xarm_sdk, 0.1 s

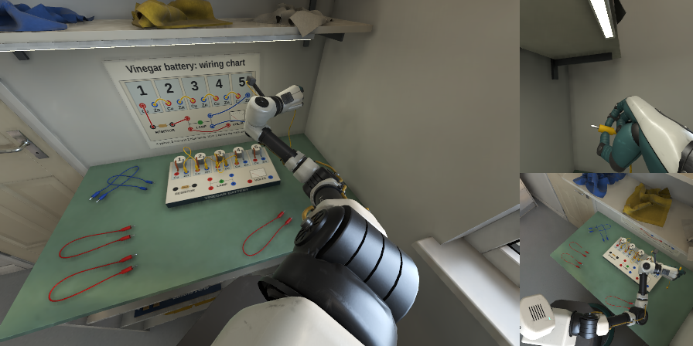R 389 -686 1195, 30 -80 -52, -59 -58 55, 2, tips 18 34 106, 18 57 108, 6 45 62, -10 43 56, -22 42 51. Base. Head -50 45. Camera 52 -69 1483, 44 -54 -72, -77 -64 1
arm.set_servo_cartesian([389.4, -686.2, 1195.3, 133.1, -40.6, -10.7])
arm.set_gripper_position(19)
arm.move_thumb(18.1, 34.0, 106.3)
arm.move_index(18.5, 57.0, 107.5)
arm.move_middle(6.2, 45.3, 62.3)
arm.move_ring(-9.9, 43.4, 55.6)
arm.move_little(-21.9, 42.1, 50.7)
base.move(0.0, 0.0, 0.0)
head.move(-50.5, 45.0)

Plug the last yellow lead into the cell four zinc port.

arm.set_servo_cartesian([389.1, -685.3, 1195.9, 133.0, -40.6, -10.6])
arm.set_gripper_position(0)
arm.move_thumb(18.3, 40.5, 103.7)
arm.move_index(20.4, 50.3, 103.8)
arm.move_middle(6.2, 45.2, 61.8)
arm.move_ring(-10.0, 43.7, 55.4)
arm.move_little(-21.6, 42.1, 50.7)
base.move(0.0, 0.2, 0.0)
